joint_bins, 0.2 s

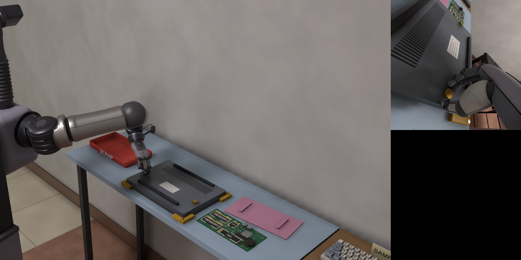R joints 106 45 51 96 93 98 -9, 439 -268 45, 0 0 -100, -58 -82 0, 24, tips 12 21 104, 20 58 106, 5 58 105, -8 34 55. Torso joints 742. Base. Camera -874 -1254 991, 78 45 -43, 51 -86 3

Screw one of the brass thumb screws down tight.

139 144 118 166 77 112 78 80 128 128 128 128 128 128 128 128 128 128 128 128 128 128 128 128
